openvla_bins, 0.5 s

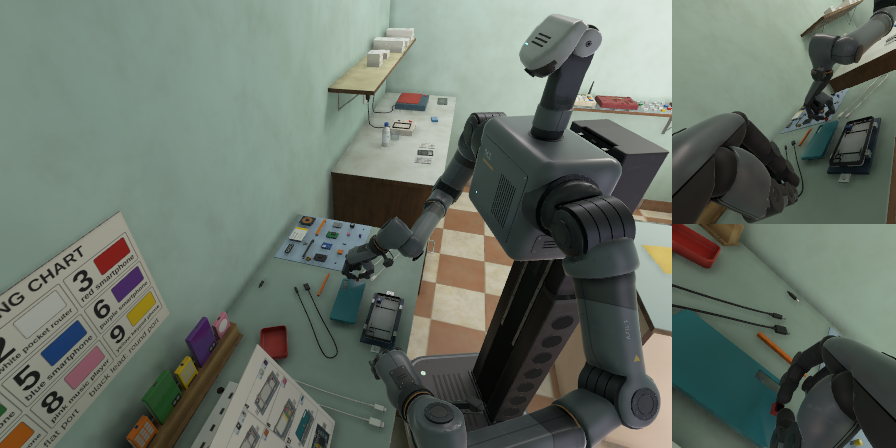R 69 174 1135, 3 80 60, -97 -13 21, 0, tips 17 35 107, 25 56 109, 6 44 64, -13 42 57. L 119 317 749, -8 47 88, 40 82 -40, 0, tips 16 -41 123, 24 -52 125, 6 -50 124, -13 -52 121. Base. Camera 1687, -3 -80 -60

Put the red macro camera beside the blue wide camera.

168 161 82 128 169 158 0 128 128 128 128 128 128 128 128 128 128 128 128 128 128 128 128 128 128 0 128 128 128 128 128 128 128 128 128 128 128 128 128 128 128
